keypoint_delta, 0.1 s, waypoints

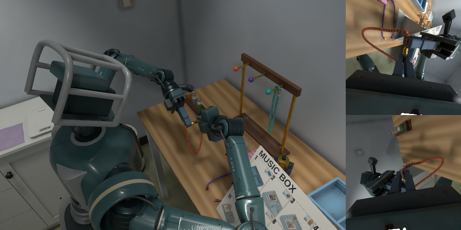R 31 667 724, -39 50 77, 22 86 -45, 11. L -17 668 715, 38 50 -78, 22 -86 -46, 6. Base. Camera 1690, -7 65 75, 99 11 0

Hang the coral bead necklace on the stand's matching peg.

R499499500500491505506513493 L501500501497506501500495496 B499500500
